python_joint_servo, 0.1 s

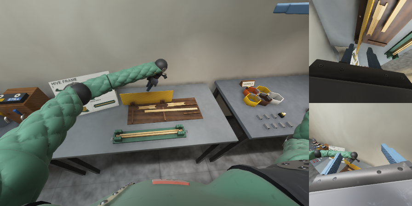R joints 18 50 42 136 -88 80 -3, 521 -472 732, 82 54 -16, 56 -82 12, 110. L joints 68 10 -83 79 -124 113 -28, 803 -68 188, 3 45 -89, -100 6 0, 38. Torso joints 880. Head -9 50. Camera 140 -19 808, 63 -9 -77, -15 -99 0
right.servo_j([0.321, 0.868, 0.731, 2.373, -1.541, 1.388, -0.053])
right.gripper.move(0.110)
left.servo_j([1.182, 0.167, -1.442, 1.381, -2.172, 1.966, -0.482])
left.gripper.move(0.038)
torso.move(0.880)
head.move(-0.153, 0.873)

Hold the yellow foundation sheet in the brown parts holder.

right.servo_j([0.321, 0.869, 0.731, 2.374, -1.541, 1.388, -0.052])
left.servo_j([1.180, 0.166, -1.443, 1.382, -2.172, 1.965, -0.481])
